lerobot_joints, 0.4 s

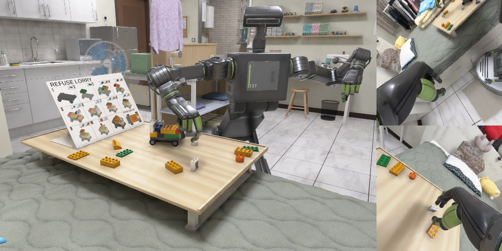R joints 76 72 -68 76 110 -70 -45, 510 -431 222, 0 1 -100, 70 71 1, 32, tips 15 24 124, 24 70 125, 6 70 125, -10 41 66, -22 39 59. L joints 123 118 -95 134 115 -86 -28, 234 358 275, -1 0 -100, -64 77 0, 6, tips 15 -32 125, 16 -62 125, 6 -43 75, -10 -40 66, -22 -39 60. Torso joints 304. Base. Camera 1380 -559 529, -95 14 -29, 14 99 0
{"right_j1.pos": 76.0, "right_j2.pos": 71.6, "right_j3.pos": -68.4, "right_j4.pos": 76.2, "right_j5.pos": 109.6, "right_j6.pos": -69.7, "right_j7.pos": -45.1, "right_grip.pos": 33, "right_thumb_x.pos": 14.7, "right_thumb_y.pos": 23.7, "right_thumb_z.pos": 124.2, "right_index_x.pos": 23.9, "right_index_y.pos": 70.3, "right_index_z.pos": 125.3, "right_middle_x.pos": 6.2, "right_middle_y.pos": 70.2, "right_middle_z.pos": 125.2, "right_ring_x.pos": -9.7, "right_ring_y.pos": 40.6, "right_ring_z.pos": 66.2, "right_little_x.pos": -21.5, "right_little_y.pos": 39.2, "right_little_z.pos": 59.3, "left_j1.pos": 122.9, "left_j2.pos": 118.5, "left_j3.pos": -94.9, "left_j4.pos": 134.1, "left_j5.pos": 114.9, "left_j6.pos": -86.0, "left_j7.pos": -27.9, "left_grip.pos": 6, "left_thumb_x.pos": 14.7, "left_thumb_y.pos": -31.7, "left_thumb_z.pos": 124.6, "left_index_x.pos": 15.6, "left_index_y.pos": -61.7, "left_index_z.pos": 125.1, "left_middle_x.pos": 6.3, "left_middle_y.pos": -43.4, "left_middle_z.pos": 74.8, "left_ring_x.pos": -10.0, "left_ring_y.pos": -40.1, "left_ring_z.pos": 66.4, "left_little_x.pos": -21.6, "left_little_y.pos": -38.8, "left_little_z.pos": 60.1, "t1.pos": 304.4, "forward.pos": 0.0, "left.pos": 0.0, "turn_left.pos": 0.0}

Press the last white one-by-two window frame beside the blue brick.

{"right_j1.pos": 77.4, "right_j2.pos": 59.8, "right_j3.pos": -71.4, "right_j4.pos": 59.3, "right_j5.pos": 112.4, "right_j6.pos": -73.5, "right_j7.pos": -60.4, "right_grip.pos": 33, "right_thumb_x.pos": 14.8, "right_thumb_y.pos": 23.5, "right_thumb_z.pos": 124.3, "right_index_x.pos": 24.0, "right_index_y.pos": 70.1, "right_index_z.pos": 125.3, "right_middle_x.pos": 6.1, "right_middle_y.pos": 70.7, "right_middle_z.pos": 124.8, "right_ring_x.pos": -9.7, "right_ring_y.pos": 40.6, "right_ring_z.pos": 66.3, "right_little_x.pos": -21.4, "right_little_y.pos": 39.5, "right_little_z.pos": 59.0, "left_j1.pos": 122.9, "left_j2.pos": 118.4, "left_j3.pos": -94.8, "left_j4.pos": 134.1, "left_j5.pos": 115.0, "left_j6.pos": -86.0, "left_j7.pos": -27.8, "left_grip.pos": 6, "left_thumb_x.pos": 14.5, "left_thumb_y.pos": -32.0, "left_thumb_z.pos": 124.6, "left_index_x.pos": 15.5, "left_index_y.pos": -62.7, "left_index_z.pos": 125.2, "left_middle_x.pos": 6.2, "left_middle_y.pos": -43.3, "left_middle_z.pos": 74.9, "left_ring_x.pos": -9.8, "left_ring_y.pos": -40.1, "left_ring_z.pos": 66.0, "left_little_x.pos": -21.4, "left_little_y.pos": -38.8, "left_little_z.pos": 60.2, "t1.pos": 304.1, "forward.pos": -0.1, "left.pos": -0.1, "turn_left.pos": 0.0}
